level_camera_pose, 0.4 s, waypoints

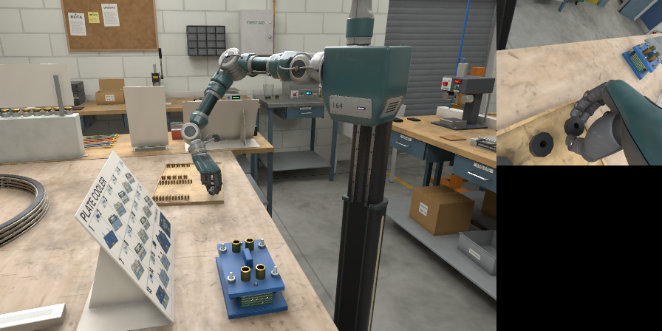R -136 504 1211, -1 100 -2, 65 -1 -76, 23, tips 15 27 124, 24 65 126, 6 65 125, -10 40 62, -21 39 56. Base. Camera 545, 0 32 95, 100 0 0
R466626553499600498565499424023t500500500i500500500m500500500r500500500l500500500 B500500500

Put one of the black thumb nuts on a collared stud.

R466618553499600498565499424009t501507499i500495499m500499499r500501497l500501498
